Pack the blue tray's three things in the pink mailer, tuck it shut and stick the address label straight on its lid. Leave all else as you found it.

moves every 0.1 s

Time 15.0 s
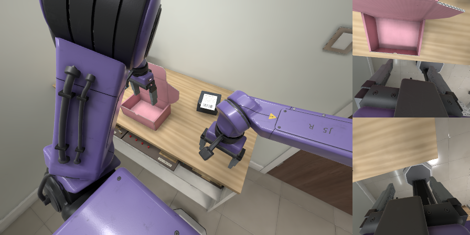C551 R533610298500600500581500441094e596539244 L466605362500600500581500441094e483509291 E536551

hold
R500497500 L500497500
R500490500e500491500 L500490500e500491500
R500480500e500481500 L500480500e500482499
R500473500e500474500 L500473500e500474499
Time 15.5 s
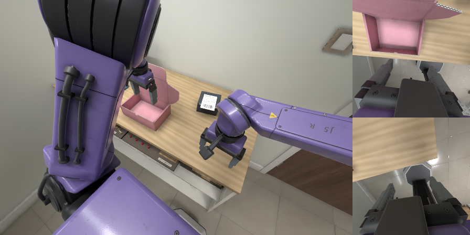C551 R533609298500600500581500441094e595539244 L466604362500600500580500441094e483508290 E536551

R500472499e500472500 L500472499e500472500
R500476499e500475501 L500476499e500474501
Re500483501 L500485500
hold
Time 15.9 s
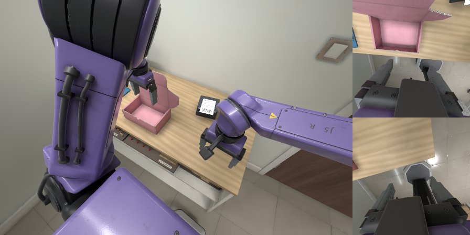C551 R533610298500600500580500441094e596539244 L466605362500600500581500441094e483509291 E536551

hold
hold
hold
hold
B500500498
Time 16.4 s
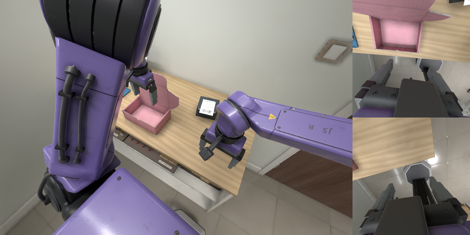C551 R533610297500600500581500441094e596539244 L466605362500600500581500441094e483509291 E536551

B500500492
B501500484
B501500474
L502500500 B501500465
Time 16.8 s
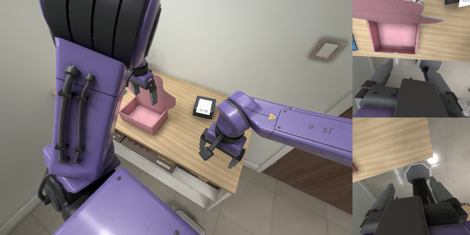C551 R533610297500600500581500441094e596539244 L466605362500600500580500441094e483509291 E537551

B501500456
B502500449
L501499499 B502500442
R501500500 B502500435
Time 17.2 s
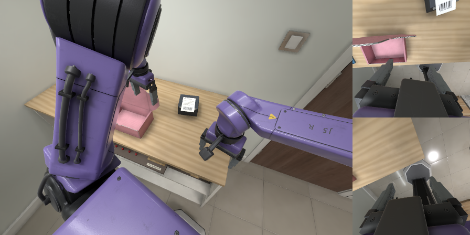C551 R533610297500600500581500441094e596539244 L466605362500600500581500441094e483509291 E536551

B502500429
L501499499 B503500424
B503500420
R501500499 L501500500 B503500417
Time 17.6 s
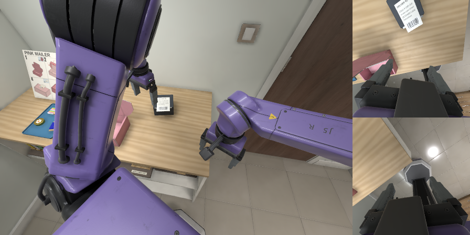C551 R533610298500600500581500441094e596539244 L466605362500600500581500441094e483509291 E536551

B503500414
B503500412
B503500412
B503500412
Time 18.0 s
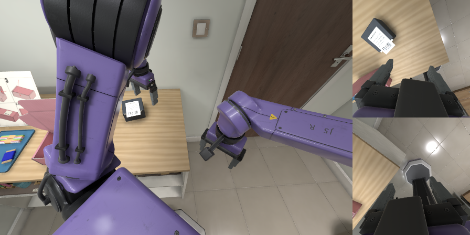C551 R533610297500600500581500441094e596539244 L466605362500600500580500441094e483509291 E536551

B503500414
B503500416
B502500420
B502500423
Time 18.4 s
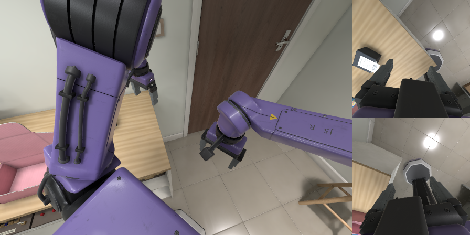C551 R533610297500600500581500441094e596539244 L466605362500600500581500441094e483509291 E536551

B502500429
B503500435
B502500442
B502500448
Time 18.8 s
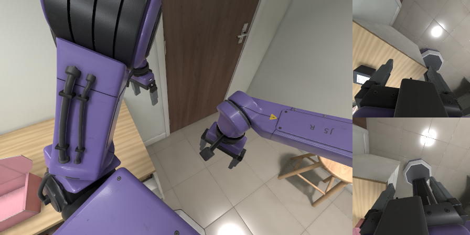C551 R533610297500600500581500441094e596539244 L466605362500600500581500441094e483509291 E536551

R499499500 L499500500 B502500456
B502500465
B501500474
R499500501 L498500500 B500500483
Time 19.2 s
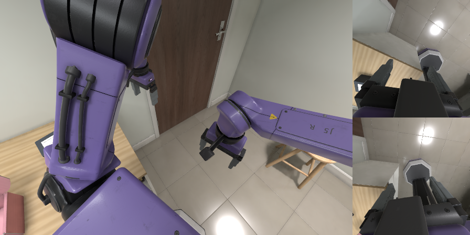C551 R533610297500600500581500441094e595539244 L466605362500600500580500441094e483509291 E536551

R498500501 B500500492
B497500498
B490500501
L499500499 B481500502
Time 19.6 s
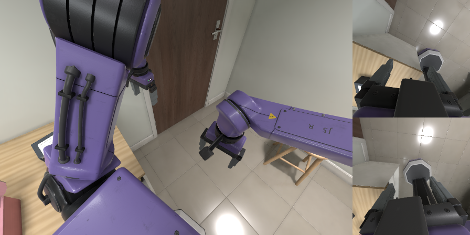C551 R533610297500600500581500441094e595539243 L466605362500600500581500441094e482509290 E536551

B472500503
B464500503
B456500503
B449500503
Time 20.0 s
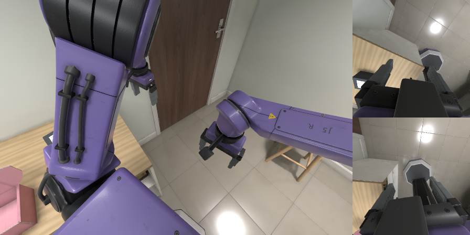C551 R533610298500600500581500441094e595539244 L466605362500600500581500441094e482509291 E536551

B442499504
B437499504
B432500503
B429500501
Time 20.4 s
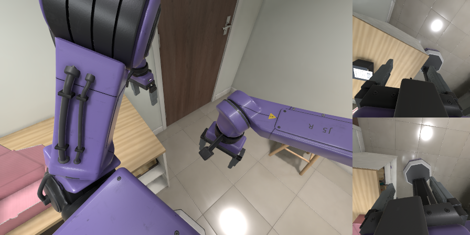C551 R533610298500600500581500441094e596539244 L466605362500600500581500441094e483509290 E536551

B426500503
B425500504
B425500503
B426499504
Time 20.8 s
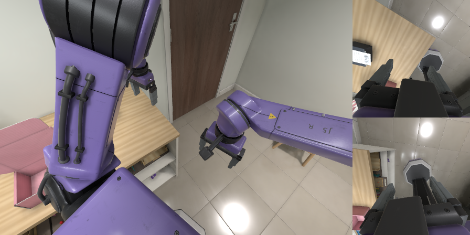C551 R533610298500600500581500441094e596539244 L466605362500600500581500441094e483509291 E536551

B427499504
B430500503
B435500501
B440500502
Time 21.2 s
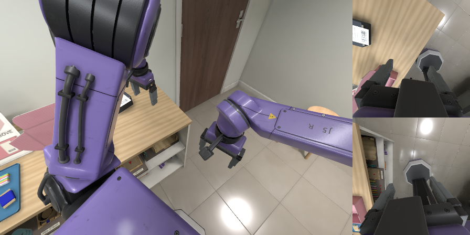C551 R533610298500600500581500441094e596539245 L466605362500600500580500441094e483509291 E537551

B446500503
B452500502
B460500502
B468500502
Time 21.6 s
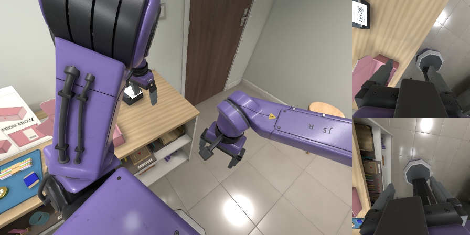C551 R533610298500600500581500441094e596539245 L466605362500600500580500441094e483509291 E537551

B477500501
B485500501
hold
B500500505
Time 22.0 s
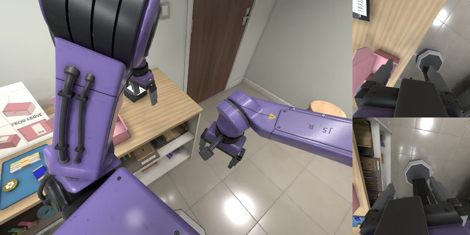C551 R533610298500600500581500441094e596539245 L466605362500600500580500441094e483509291 E537551

B502500512
B502500521
L498500500 B502500530
B503500539
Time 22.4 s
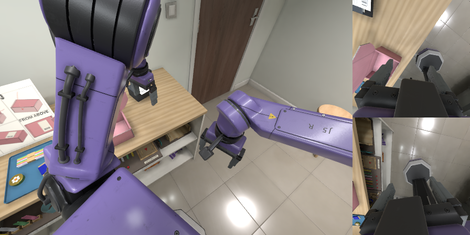C551 R533610298500600500581500441094e595539244 L466605362500600500581500441094e482509291 E536551

B504500547
B504500554
R500500501 B505500561
R499500500 L499500500 B505500567
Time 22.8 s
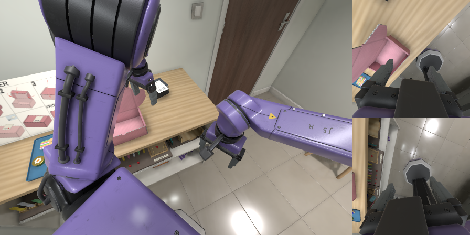C551 R533610298500600500581500441094e595539244 L465605362500600500581500441094e482509291 E536551

B506500572
B506500577
R499500500 B506500582
B506500585
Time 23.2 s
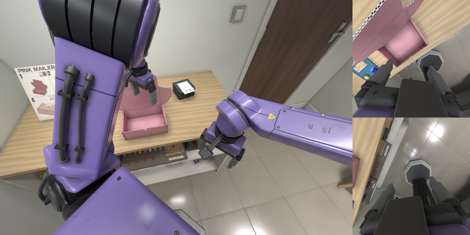C551 R533610298500600500581500441094e595539244 L465605362500600500581500441094e482509291 E536551

L499500499 B507500587
B507500588
B507500589
B507500588
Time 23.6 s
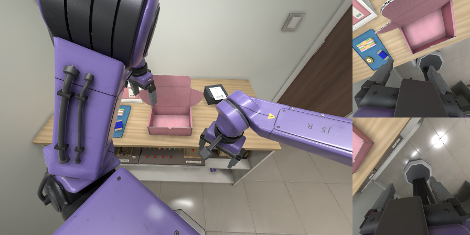C551 R533610298500600500581500441094e595539244 L465605362500600500581500441094e482508291 E536551

B507500587
B507500585
B506500583
B506500578
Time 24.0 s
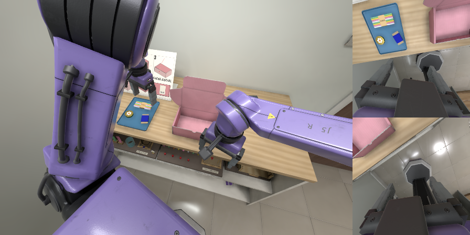C551 R533610298500600500581500441094e595539244 L465605362500600500581500441094e482508291 E536551

B506500573
B506500567
L501499500 B505500561
B504500554
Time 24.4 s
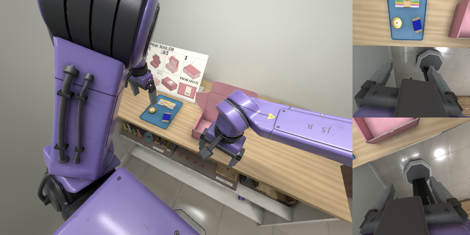C551 R533610298500600500581500441094e595539244 L465605362500600500581500441094e482508291 E536551

L501499500 B504500546
B503500538
R501500499 B503500530
L502500499 B502500521
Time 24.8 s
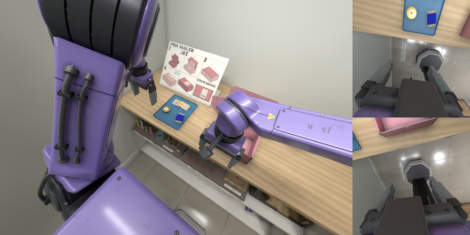C551 R533610298500600500581500441094e595539244 L465605362500600500580500441094e482508291 E536551

B501500512
L502500500
R501499499
hold
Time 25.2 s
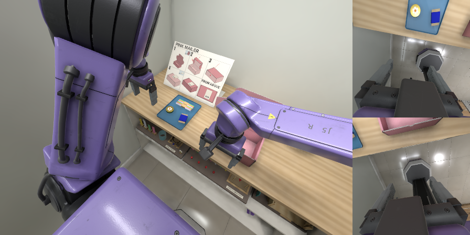C551 R533610298500600500581500441094e596539244 L466605362500600500580500441094e483509291 E536551

hold
R500500500 L500500500
hold
hold
E495500
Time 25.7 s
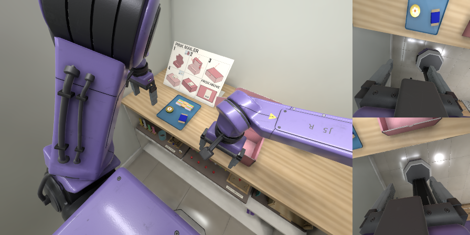C551 R533610298500600500581500441094e596539244 L466605362500600500581500441094e483509291 E536551

E473500
E441499
E407498
E387498
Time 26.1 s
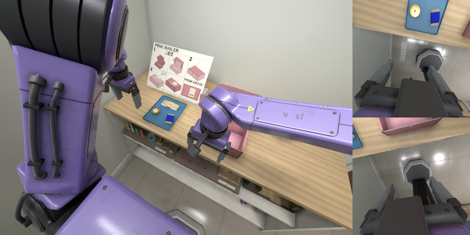C550 R520610302500600500590500456094e591539261 L442605353500600500590500456094e471509287 E526550

L500500500 E386498
E406498
E440499
hold
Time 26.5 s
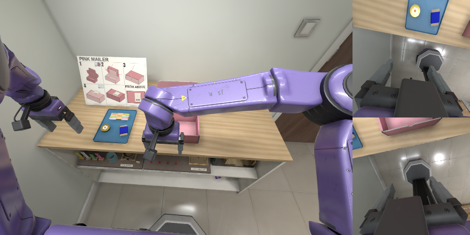C550 R488610304500600500600500496094e570539295 L396606319500600500600500496094e450509270 E502550

hold
hold
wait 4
L501501501
L503503502499498500500e497500500
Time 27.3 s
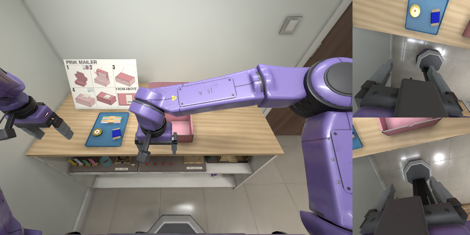C550 R485610303500600500600500500094e567539298 L393606315500600500600500500094e448509268 E500550

L505506504498497501500e495499500
L509509507498495501500e491499500
L513512511498493502500e488498500
L517514515498491502500e485498500
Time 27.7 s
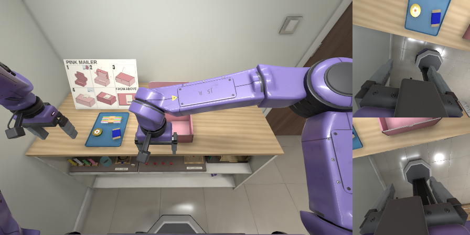C550 R485610303500600500600500500094e567539298 L395608317499600498600501505094e446509268 E500550

L522515520499490503500e482498500
L527514526500489503500e479499500
L533512533503488503500e476499499
L542510538506488501500e472499499
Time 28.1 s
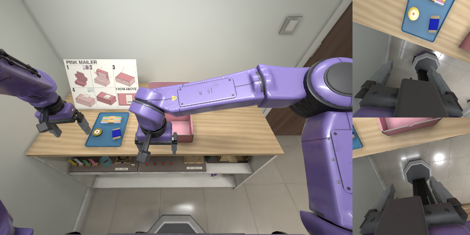C550 R485610303500600500600500500094e567539298 L403613324496600496599505517094e440508268 E500550

L556509539507489498500e465501500
L573511530503494492500e455506503
L585511513495502486500e444514507
L587507495488510482500e434523510
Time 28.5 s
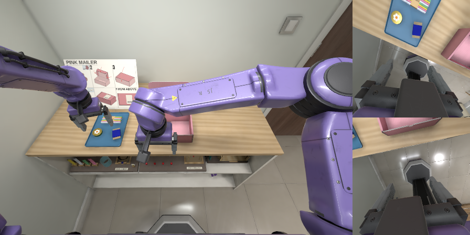C550 R485610303500600500600500500094e567539298 L423617334502600499597499525094e428510269 E500550

L578497485485515481500e428531510
L562485483487517483500e427538508
L542476485491518487500e428545505
L520474489495518491500e432551502
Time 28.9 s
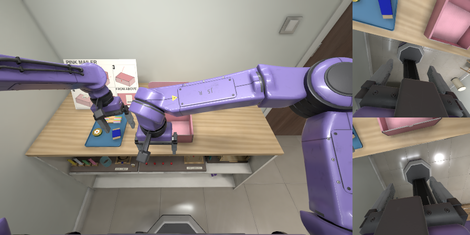C550 R485610303500600500600500500094e567539297 L445614330518597483598483509094e406520272 E500550

L499477493499518495500e436556498
L479481498502515498500e442559494
L462484503505511502500e449558489
L448486507508507505500e455555483
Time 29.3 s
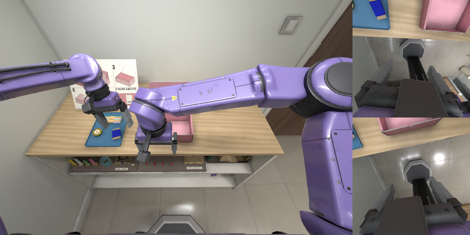C550 R485610303500600500600500500094e567539298 L443607328518596480598480491094e387538271 E500550

L439487510510502507500e462549479
L434488509510498509500e468544476
L433489508510495510500e474536474
L436491505509493510500e480530476
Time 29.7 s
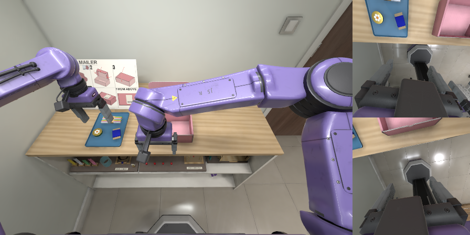C550 R485610303500600500600500500094e567539298 L423603332510599492599489490094e375552264 E500550

L443492502507493509500e485523479
L453494500505493508500e489518483
L466495498503495506500
L479498498502497504500
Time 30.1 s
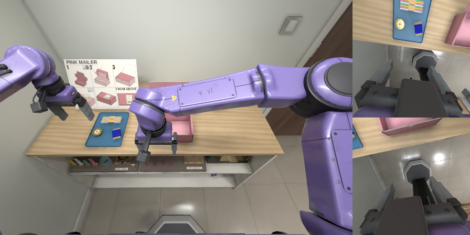C550 R485610303500600500600500500094e567539298 L406601332502600499600498497094e371559257 E500550

L491499499
hold
hold
hold
R500500502501500500500
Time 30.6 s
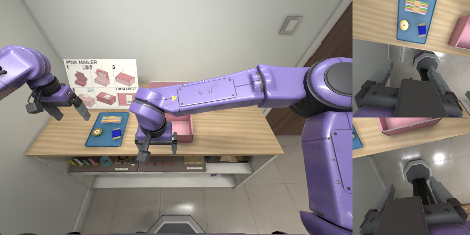C550 R485610303500600500600500500094e567539298 L404600332500600500600500499094e371560256 E500550

R498500506503501501500
R496500514507503503500
R494500523511505506500
R491499533515507509500
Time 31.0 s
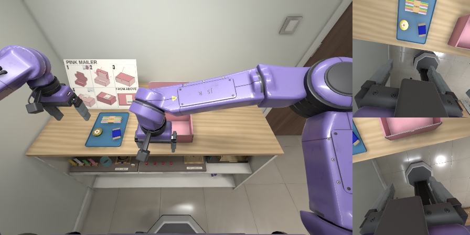C550 R484610307498600506600502498094e567539298 L404600332500600500600500498094e371560256 E500550

R488496542519508512500
R485492549523509515500e506495497
R481486555526509518500e507493496
R478479558528508522500e508492495
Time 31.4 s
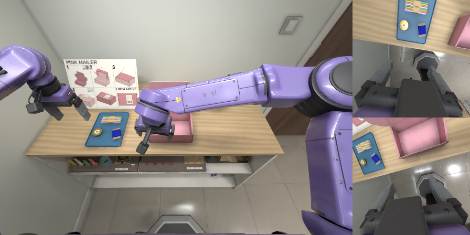C550 R479609321485595529598518491094e569538297 L404600332500600500600500498094e371560256 E500550

R475471558528506526500e509493495
R472463554528503530500e511493494
R469455547526498533500e513492493
R468449536524493535500e515493493
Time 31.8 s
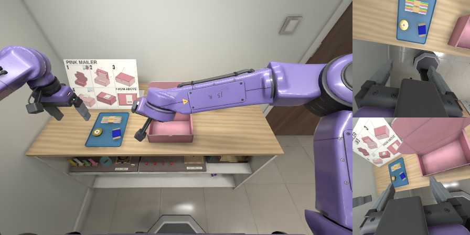C550 R471598339462574556588548496094e572536295 L404600332500600500600500498094e371560256 E500550

R468446522520487535500e517494493
R470446506515481534500e520495492
R475450491510475530500e523497492
R483456478504471525500e526498491
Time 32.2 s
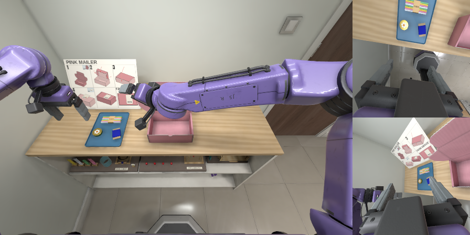C550 R461581344430543558563575520094e577533293 L404600332501600500600499498094e371560256 E500550

R493465468499468519500e530501491
R506474462494467513500
R518483459491468506500e536508490
R531492459488469500500e538510488
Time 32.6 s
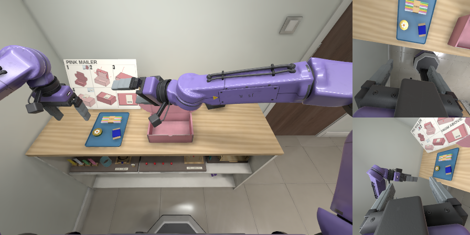C550 R460572333409529528538585535094e587534290 L404600332501600500600499498094e371560256 E500550

R542502461487472493500e538511486
R554512466487475486500e538512485
R563521472488480480500e536513484
R572529478489484474500e535514483
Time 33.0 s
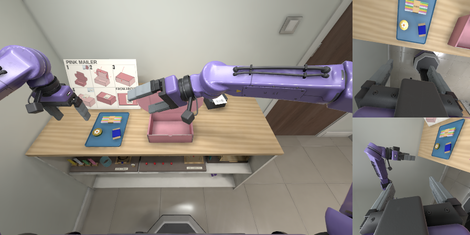C550 R475573322409540498537586534094e599537285 L404600332501600500600499498094e371560256 E500550

R579536485490489470500e533515482
R585539493491494466500e530515482
R589540500493499464500e528514481
R592538506495504463500e526514481
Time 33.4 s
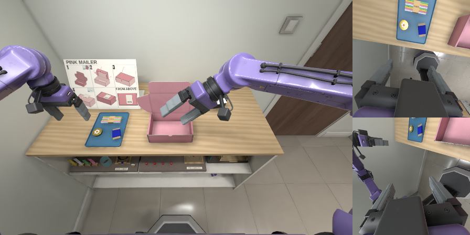C550 R500585318427567485561573530094e609542279 L404600332501600500600499498094e371560256 E500550

R594535510497508463500e523513481
R593531512498510464500e521512482
R591526513500512465500e518512483
R586521514501513467500e516510484
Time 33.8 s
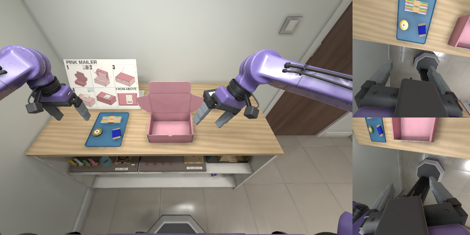C550 R529595322456589488586545522094e617547273 L404600332501600500600499498094e370560256 E500550

R581516514502514470500e514510485
R573511513503514473500e512509487
R565507511504513477500e511508487
R555505508504511480500e508506490
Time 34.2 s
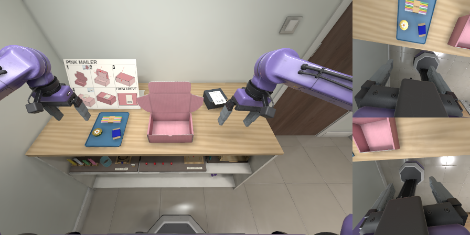C550 R553599326483598496598517508094e621550268 L404600332501600500600499498094e371560256 E500550

R545503506503510484500e507507492
R534501505502508487500
R523500503
R513500502501503495500
